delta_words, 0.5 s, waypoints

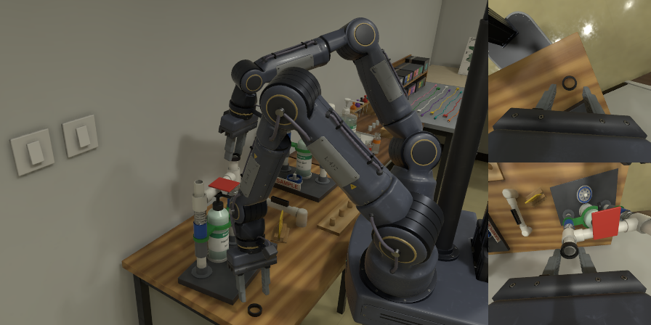R -22 483 1084, -16 98 11, -59 0 -81, 35. L 34 735 819, 8 98 -17, -91 0 -41, 52. Base. Camera 791, 1 43 90, 100 -1 0

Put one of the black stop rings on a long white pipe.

R left 2 down 27 tipaway 0 open 15 L right 3 down 36 near 7 close 29 B500500500
